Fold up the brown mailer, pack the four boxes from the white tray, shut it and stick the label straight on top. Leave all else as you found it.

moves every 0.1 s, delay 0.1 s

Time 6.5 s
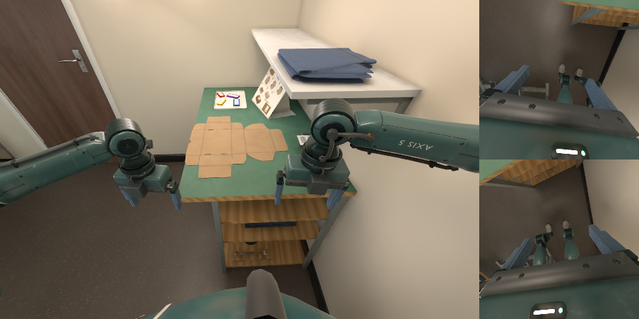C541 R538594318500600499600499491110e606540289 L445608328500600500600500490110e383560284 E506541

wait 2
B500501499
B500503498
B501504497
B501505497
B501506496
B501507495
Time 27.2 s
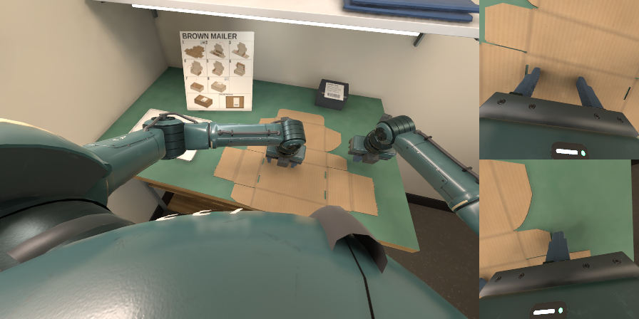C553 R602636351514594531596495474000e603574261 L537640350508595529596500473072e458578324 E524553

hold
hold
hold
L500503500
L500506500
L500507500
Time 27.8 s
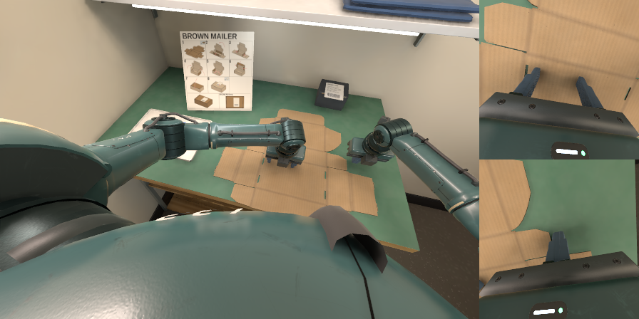C553 R602637351514594531596495474000e603574261 L537640350508595529596500473071e458578324 E524553

L500510500
hold
hold
hold
R501504501 L500512500
R501506501 L500514500
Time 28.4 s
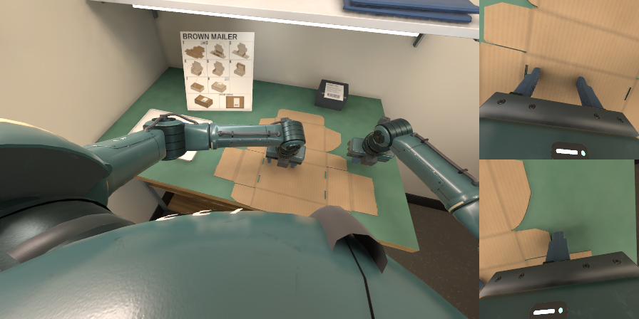C553 R602637351514594531596495474000e603574261 L537640350508595530596500473071e459579324 E524553

R500507501 L500516500
R500507501 L500517500
R501508502
R501508502
R501508501
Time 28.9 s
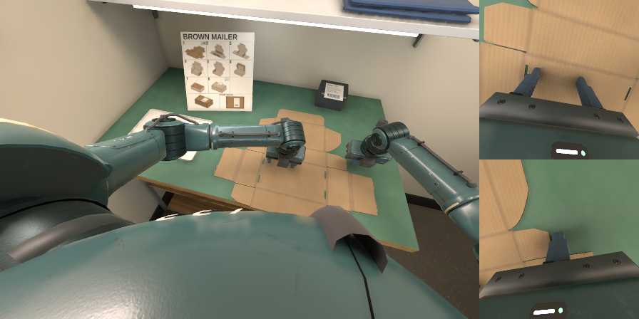C553 R603639351514594532596495474000e602575262 L538641351509595530596500473071e459579324 E524553

R501507501
R501502502
hold
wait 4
R500502502
R494504503 L500518500
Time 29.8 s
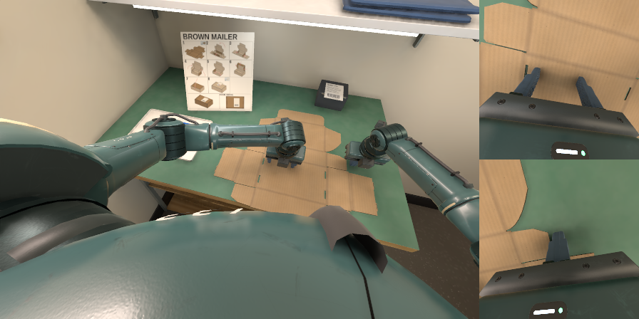C553 R602641351514594532596495474000e601575262 L538641351509595530596500473071e459579324 E524553

R488504505
R489503505
R493499504
R495490503
R492481504
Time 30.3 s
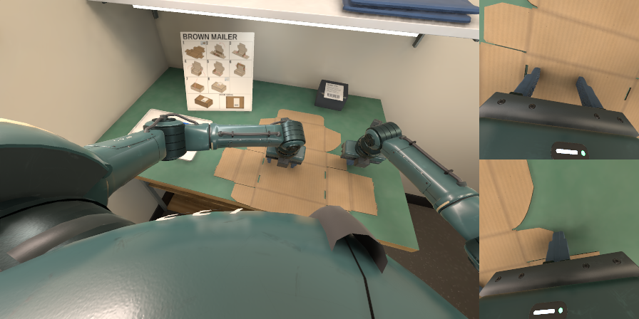C553 R600640352515594531596494473000e600576263 L537641351509595530596500473071e459579324 E524553

R487478505500500502500
R484480506501500504500
R481485507501499506500
R479491507502499508500
R471500507503499512500
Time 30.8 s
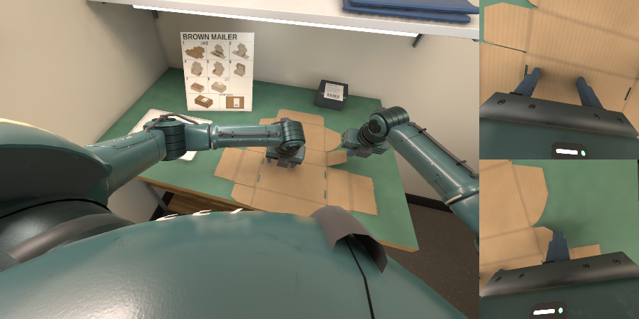C553 R594628354511594532596498473000e602573264 L537641351509595530596500473071e459579325 E524553

R463510507503499517500
R463515508503500518500
R465517509504500518500
R468524510503499518500
R473527509502499516500
